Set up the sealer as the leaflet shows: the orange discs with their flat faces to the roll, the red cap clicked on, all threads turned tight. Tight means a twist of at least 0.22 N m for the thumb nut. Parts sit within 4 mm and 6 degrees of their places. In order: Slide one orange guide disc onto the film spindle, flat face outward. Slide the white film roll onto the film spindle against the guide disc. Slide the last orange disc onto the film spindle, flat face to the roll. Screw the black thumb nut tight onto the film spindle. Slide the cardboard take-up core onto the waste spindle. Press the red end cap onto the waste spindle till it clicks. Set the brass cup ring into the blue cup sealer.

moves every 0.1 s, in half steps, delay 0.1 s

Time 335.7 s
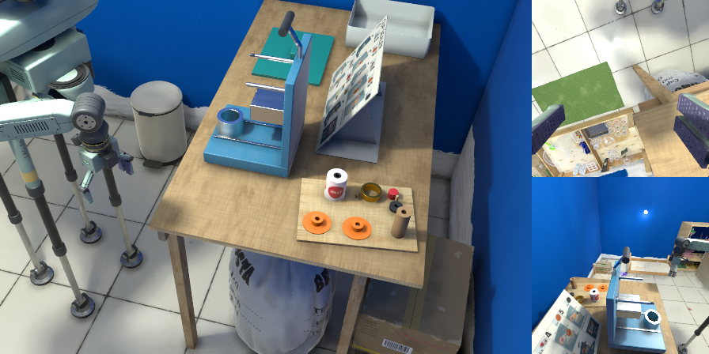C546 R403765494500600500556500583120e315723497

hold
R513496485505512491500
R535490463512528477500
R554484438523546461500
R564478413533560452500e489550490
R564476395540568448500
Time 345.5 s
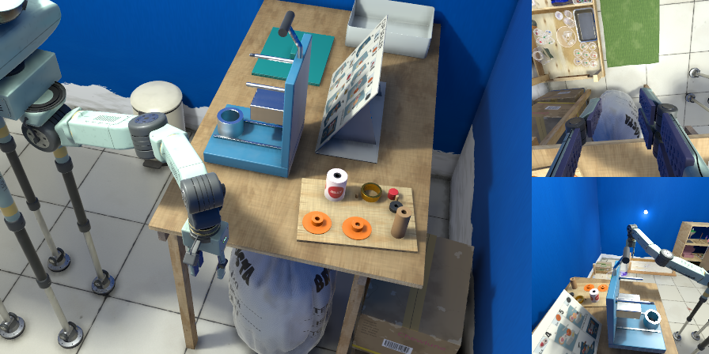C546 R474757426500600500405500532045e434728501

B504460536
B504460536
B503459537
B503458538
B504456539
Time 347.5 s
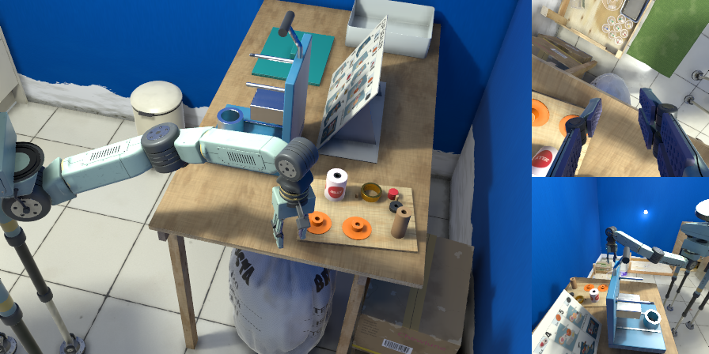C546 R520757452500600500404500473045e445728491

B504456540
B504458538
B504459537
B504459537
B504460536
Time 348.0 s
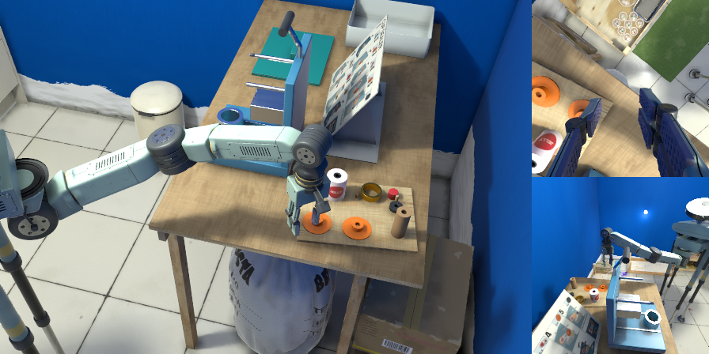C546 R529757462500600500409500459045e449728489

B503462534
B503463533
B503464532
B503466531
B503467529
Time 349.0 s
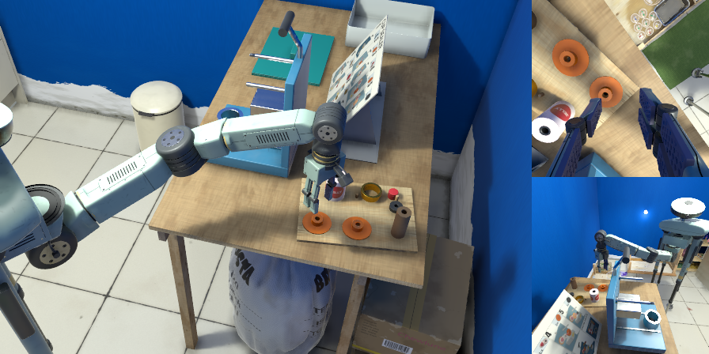C546 R539757480500600500421500439045e454728488

B502478520
B502479519
B501481517
B501484515
B501486513
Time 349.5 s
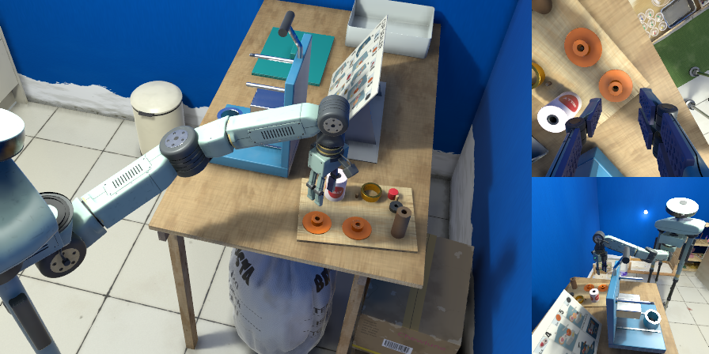C546 R541758486500600500426500433045e456728488

B501488511
B501489509
B500491507
B500494506
B500496504
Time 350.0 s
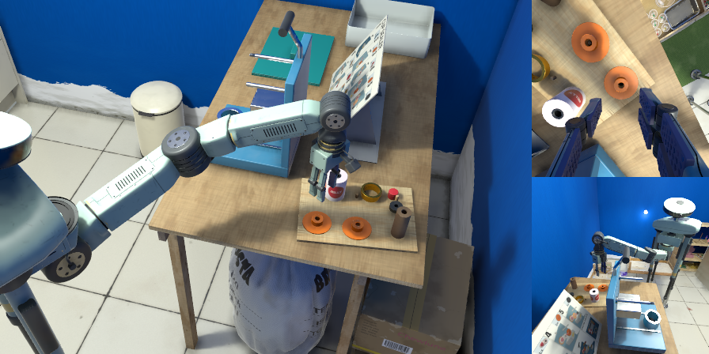C546 R542757489500600500428500430045e457728488

hold
hold
hold
hold
hold
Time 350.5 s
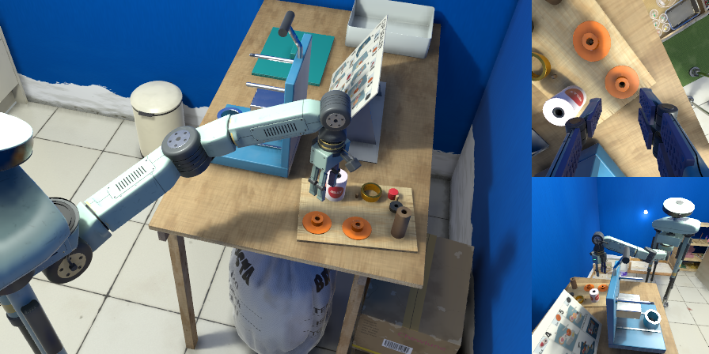C546 R542757490500600500429500430045e457728488

R496524501
R493552502500498500500e479516531
R492572504e478522535
R492578504500498500500
R496578501498498499500
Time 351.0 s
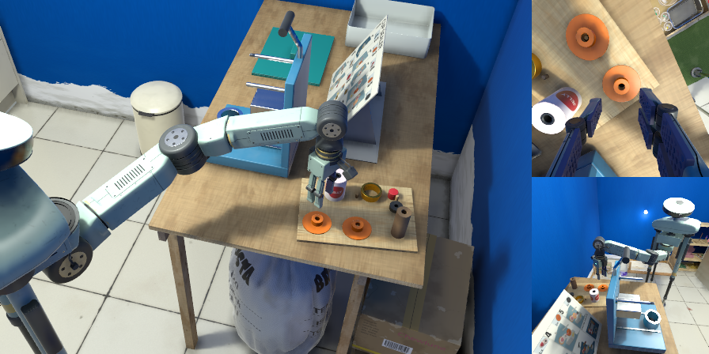C546 R541767490500600501429501429045e454731493

R497570501
R499558502499498502500
R500540500
R501520498500500500500
hold
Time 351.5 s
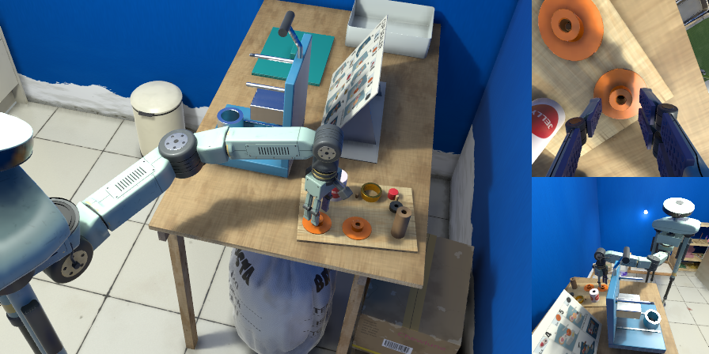C546 R540784490500600500431500428045e452740498

hold
hold
R500520500
R500536500500500500481
R499530502
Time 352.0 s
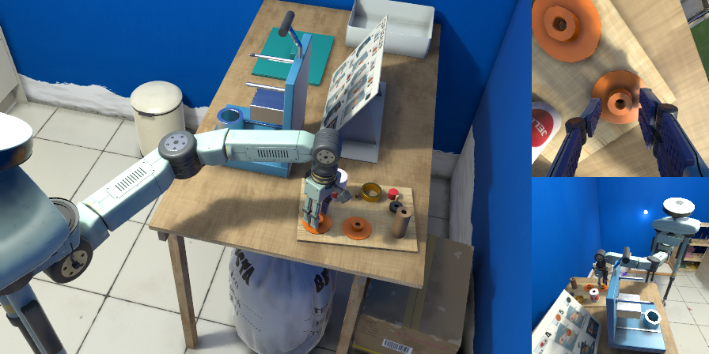C546 R540787490500600500430500428045e452741498

hold
hold
hold
hold
hold
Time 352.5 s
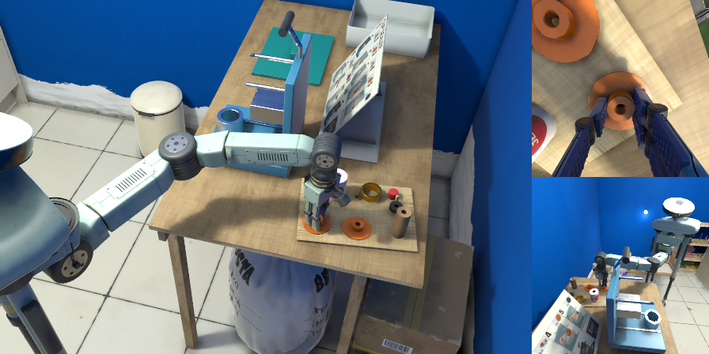C546 R540790490500600500430500428030e452743499

R500500500500500500495
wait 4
R492478504501500498500
R482454509499500496500
R463436524496496486500
R441432540492488474500
R424434553483474461500
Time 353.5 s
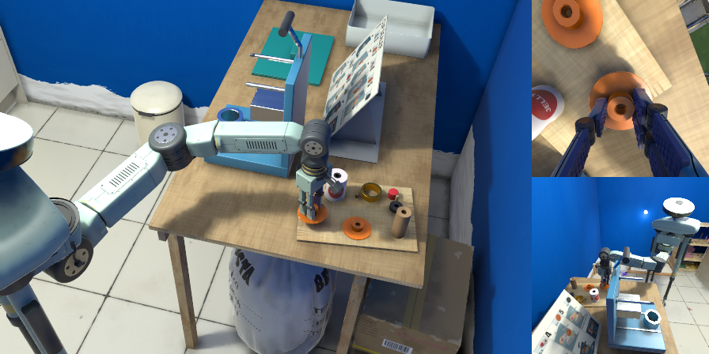C546 R535780494507600499432504427030e445739504

R413432560476460452500
R408434563467454447500e318554574
R408438563462454448500e326576551
R409442567455456450500
R411442568453460451500
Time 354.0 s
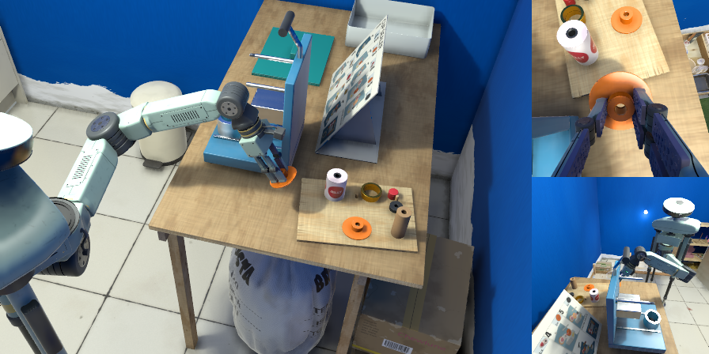C546 R511762510553584487467506406030e402748524

R409444572448462452500
R409442573446466453500
R416444576443472454500
R423444580441476456500
R431440589437482454500
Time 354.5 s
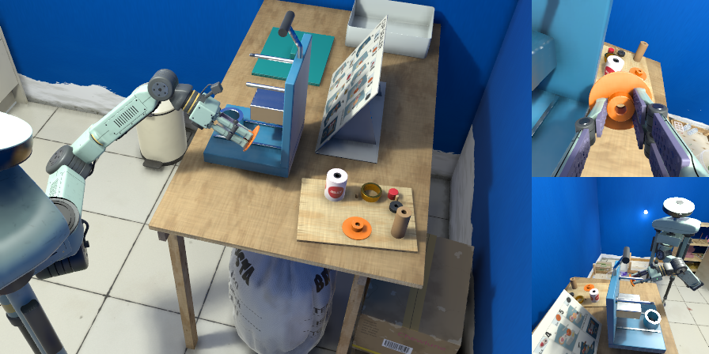C546 R488747529588543477493465406030e370775520

R443436591438488457500
R469438589448492466500
R495440580462496475500
R514450559480498485500
R519466538492498493500
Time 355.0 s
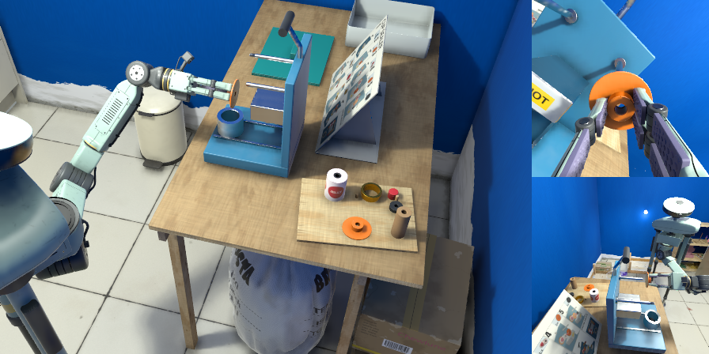C546 R478730552597502475483430430030e370787516

R513482517
hold
R502500501
hold
hold
R504500499
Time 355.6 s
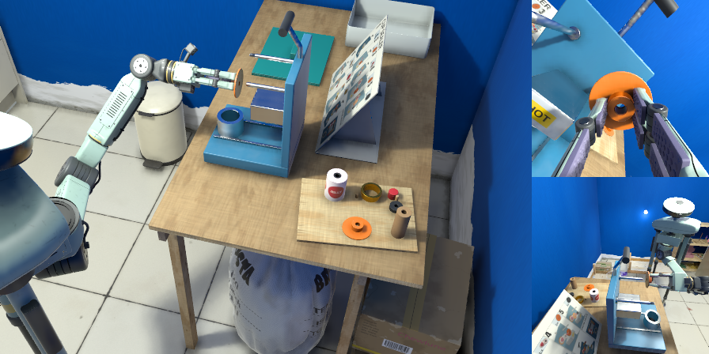C546 R480727556597500476483429431030e373784518

R509500499
R511500499
R511500499
R511500497
R511500497
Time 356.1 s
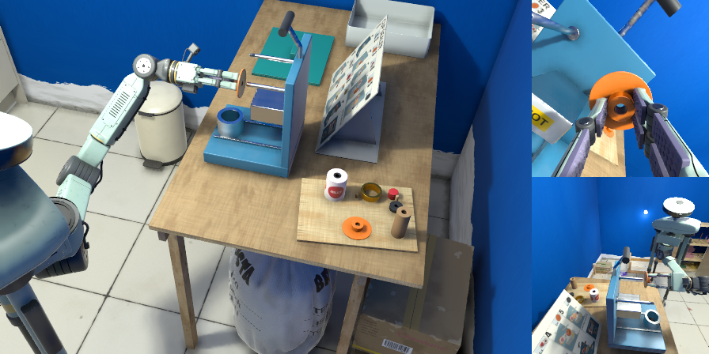C546 R482727555597500475482430431030e374783519

R511498497
R511498499
R509500499
R509500497
R511500497
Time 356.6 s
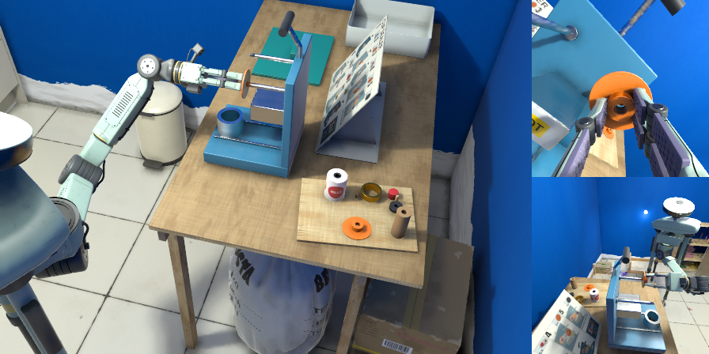C546 R485727555597500476483430431030e376783519

R511500497
R511500497
R509500497
R509500499
R509500499
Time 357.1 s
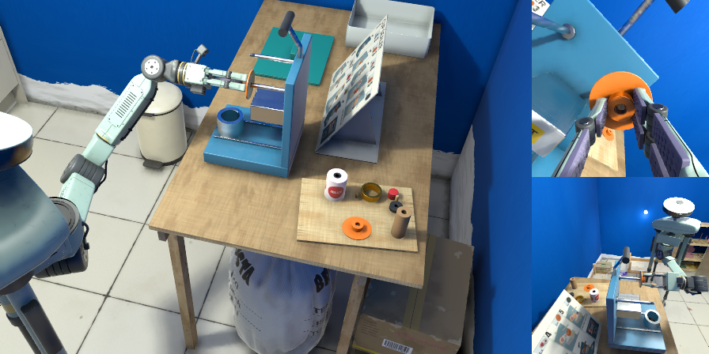C546 R488727554597500476483430431030e377782519

R511500497
R509500497
R506500500
R502500501
hold
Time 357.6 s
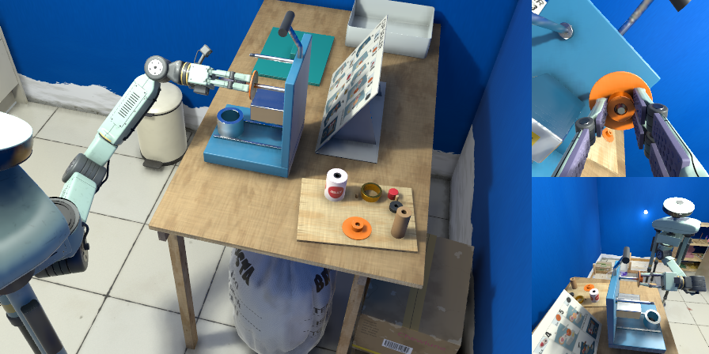C546 R490727554597500475482430431030e379782520

hold
R500500500500500500513
hold
hold
hold
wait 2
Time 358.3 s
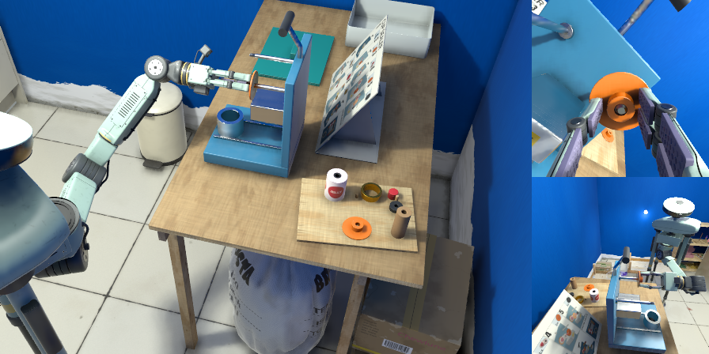C546 R490727554597500475482430431043e379782520

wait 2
R475500505501496504477
R453498508501490509500
R453490504505478518500
R468486494508466532500e427442499
R478480484512458540500
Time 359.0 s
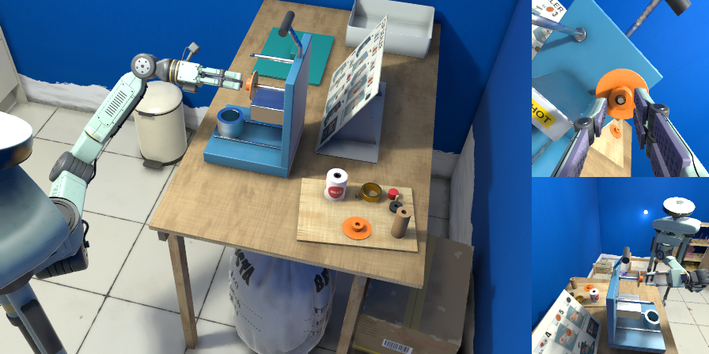C546 R482726554599510487498430428028e370780519

R484476478512454542500
R492476474511454544500
R500476473512454542500
R511478472512454542500
R519480473511454544500
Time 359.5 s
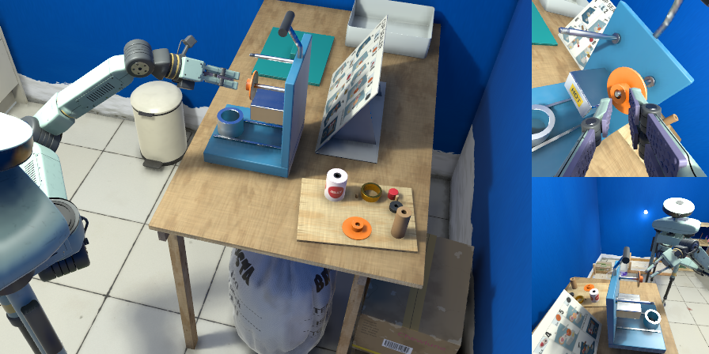C546 R480720548583546531553449432020e355747517

R525484475509456543500e570354479
R528486478511454544500e604386485
R530488480512454542500e630426496
R531490483510456539500e644452496
R530494485508464532500e629470491
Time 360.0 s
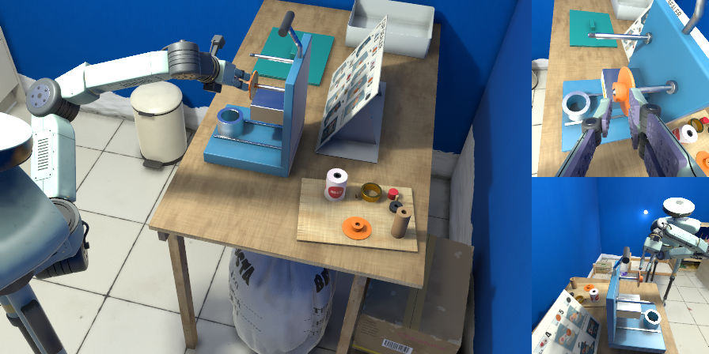C546 R487716542541566563590483459020e376713513

R531498489508472528500e609482489
R523508501505484516500e567496494
R517518514502494507500
R509526524
R508526526500500500480
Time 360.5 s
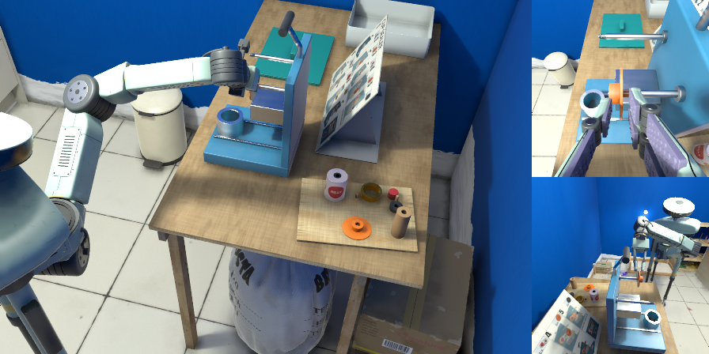C546 R493718543517568571597500476020e399709512

R505518516
hold
hold
hold
hold
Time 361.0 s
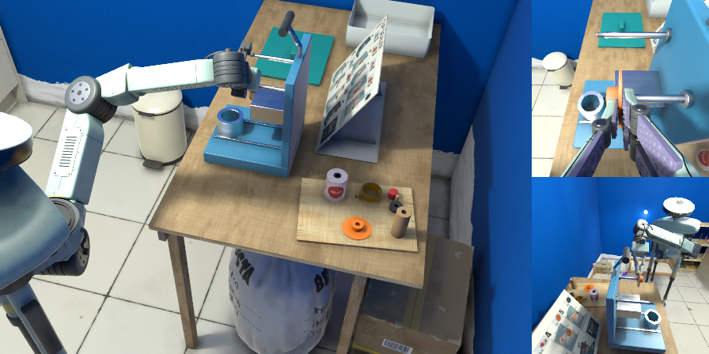C546 R494721545517568571597500476004e400711513

hold
hold
hold
hold
R472500508
R446500516501506504500
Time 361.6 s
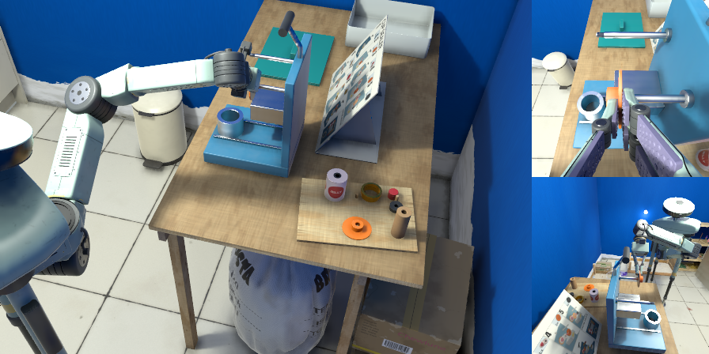C546 R494721545517568571597500476003e399711513

R436498521504528527500
R444498524508550553500
R456496526513564569500
R467496529514572574500e477506501
R478498535514574574500e489518509
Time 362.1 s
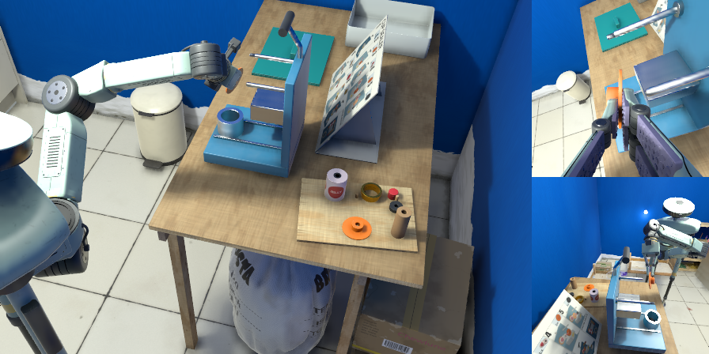C546 R480720551518570570579532448003e385710513

R487500540514576574500e494508504
R493498540514574572500e497494497
R497498541514576572500e509510505
R503500543514578572500e517514507
R507502544513578569500e516502501
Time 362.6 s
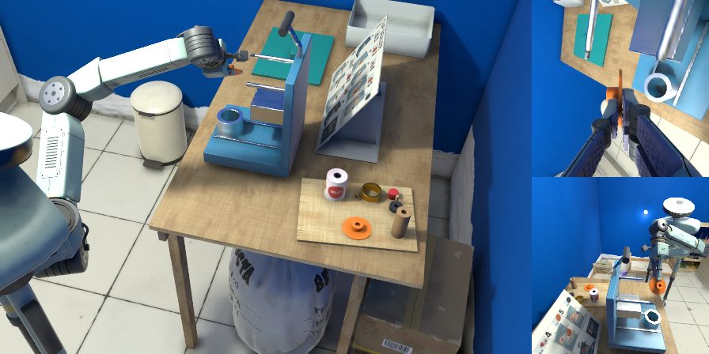C546 R477720561516573566495568427003e385712514

R509500543513580571500e519498500
R510498541513580569500e529510507
R516500543513582569500e532508504
R517502545512580567500e533496496
R516496541513576563500e533492494
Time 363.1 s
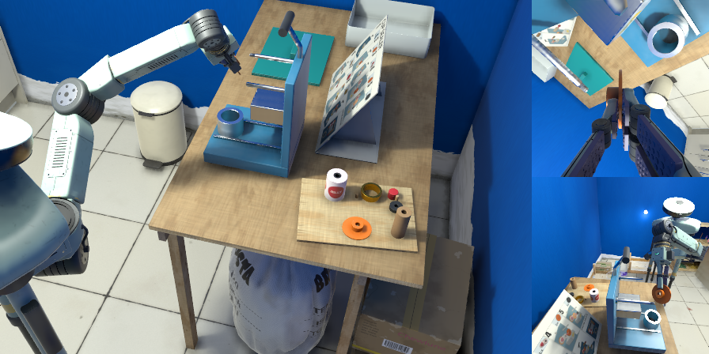C546 R479720572516576563420547463003e391714515

R517496537512568554500e539510502
R519498538508552540500e542514501
R517502533505530523500e534506498
R511498518505514512500
hold
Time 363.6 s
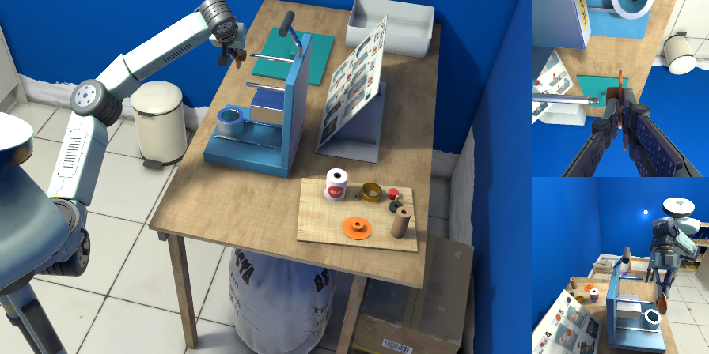C546 R484720583515579560402502522003e402715514

R501498498500502500500
hold
hold
hold
R504500499
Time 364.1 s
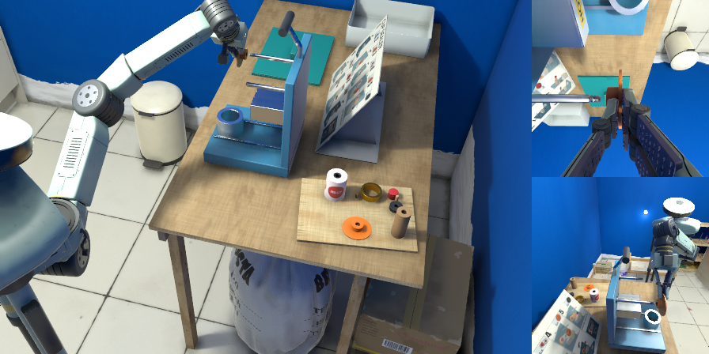C546 R484719584515578560403500524003e403715514

R509500499
R511498497
R511498497
R509500497
R509500497
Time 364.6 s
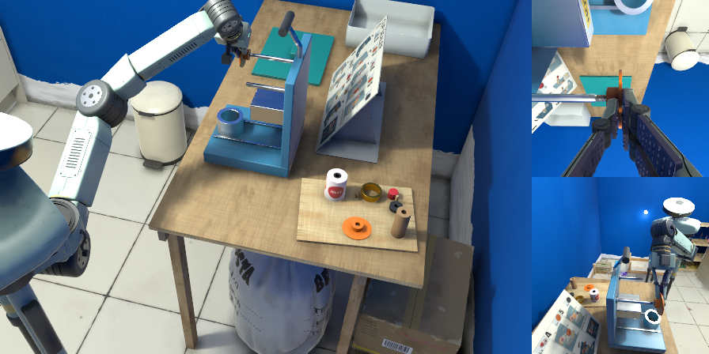C546 R487719583515579560403500524003e405714514

R511500497
R511500497
R509500499
R509500499
R511500497
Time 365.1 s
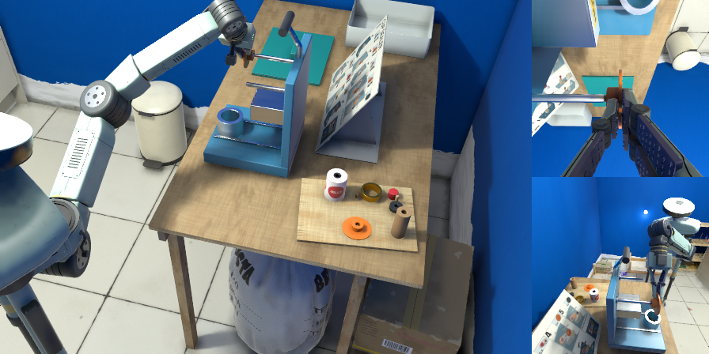C546 R489719583515579560403500524003e407714513

R511500497
R509500497
R509500497
R509500497
R511500497
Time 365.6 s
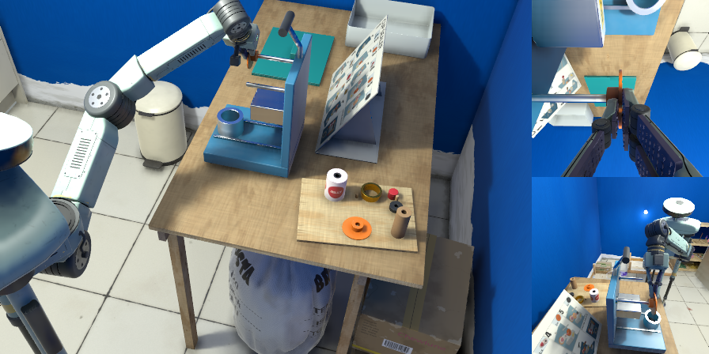C546 R492719582515579560403500524003e410714512

R511500497
R509498497
R509498497
R509500497
hold
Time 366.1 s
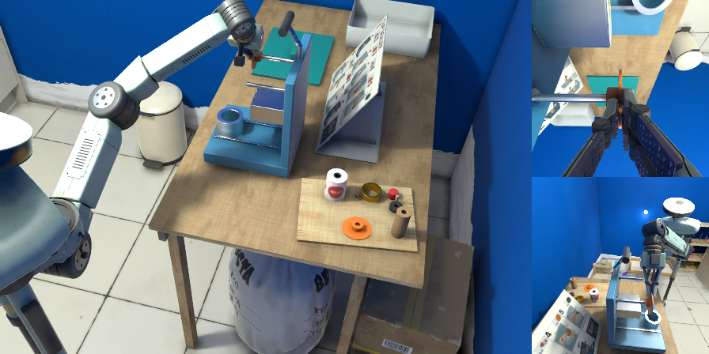C546 R495719581515579560403500524003e413714511

R502500501
hold
hold
R500500500500500500510
hold
hold
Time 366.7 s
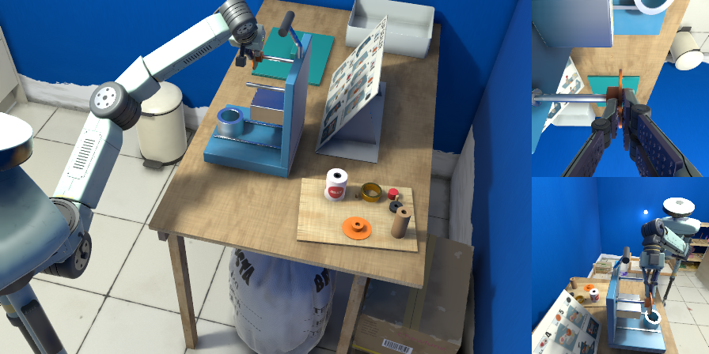C546 R496719581515578560403500524007e414714511

hold
hold
hold
R495478482500500500540
R490456459500500500540
R489450431500500500540
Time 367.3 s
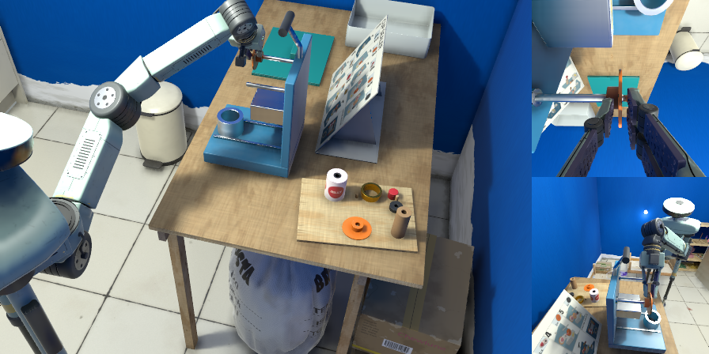C546 R495718580515579560403500524017e413713511

R490468413496502501540
R496492396492506504540
R502512383489510507532e482500505
R512530380487514508500
R523544385487518508500
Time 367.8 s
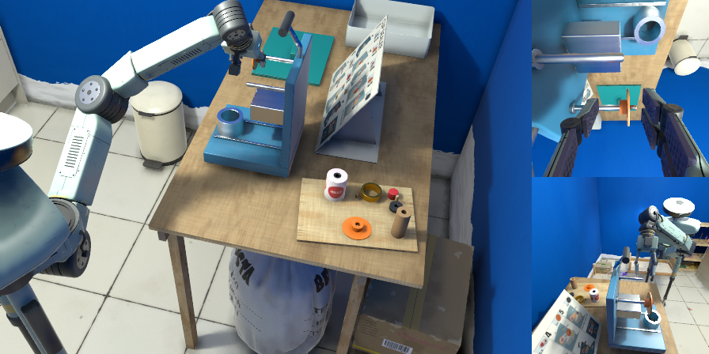C546 R494712555516581556404499528057e407708510

R536558394487518508500
R549566400485518508500
R560574412485520508500
R568578427487520508500
R578582441487518508500e568542497
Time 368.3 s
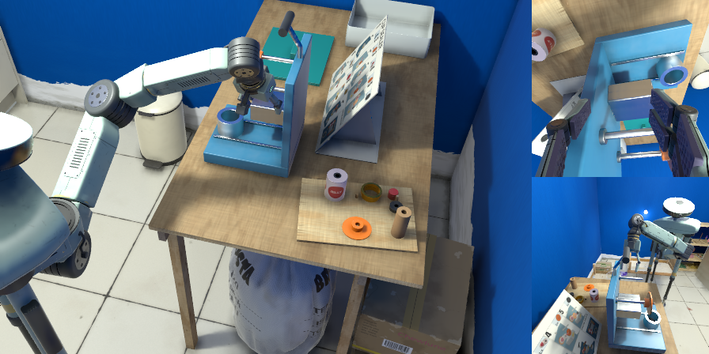C546 R504727528518588544410497544071e412713511

R585582452487518506500e570546493
R591584465488520505500e573548488
R594582476488520505500
R595580485488520505500
R596578489489520503500
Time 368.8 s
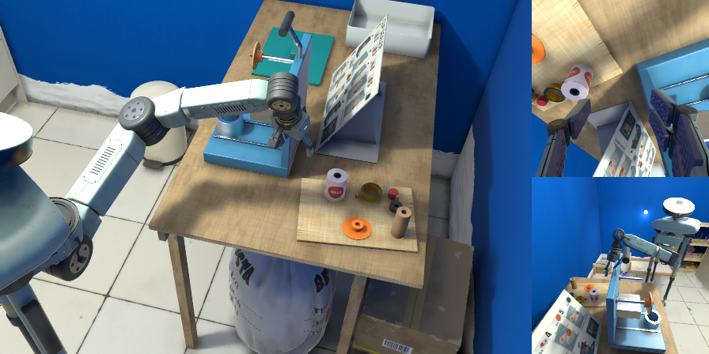C546 R527749516519593531420497559071e432724508

R590570496492516499500
R580562499496512499500
R563546500498506499500
R545530498
R521514500
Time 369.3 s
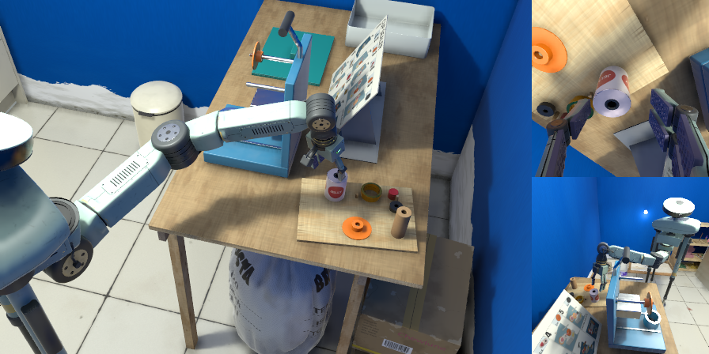C546 R549767514520596521428500569071e450733498

hold
hold
hold
hold
hold
R508528507
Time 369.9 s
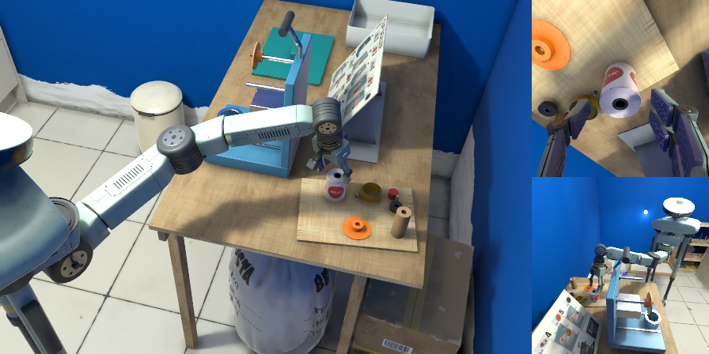C546 R552769514520596521428500569071e452734496

R515556513
R515564513
R511552512
R504526506
hold
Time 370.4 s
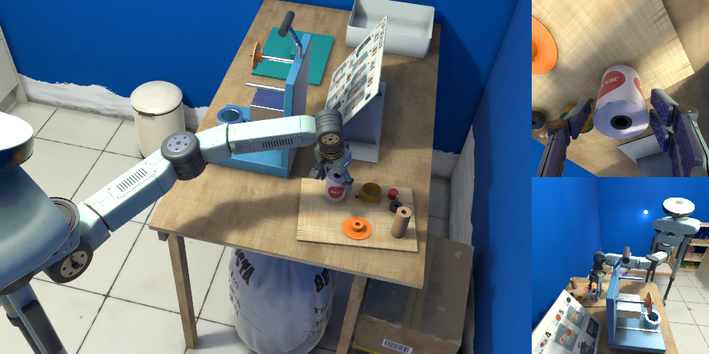C546 R555780517520596521428500569071e454740496

R500500500
R499498502500500500480
hold
hold
hold
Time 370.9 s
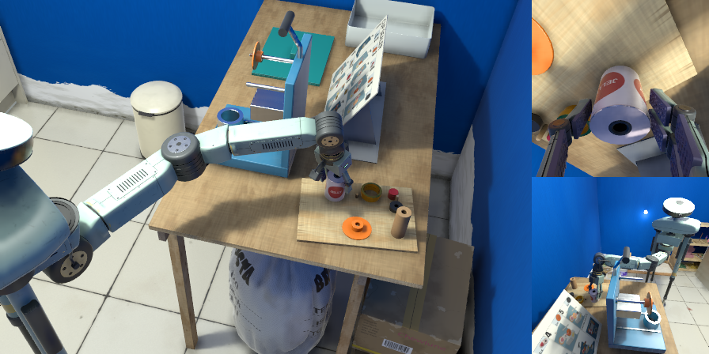C546 R555781517520596521428500569065e454740496

hold
hold
hold
hold
R492478498501500498500
R478454495499498497500
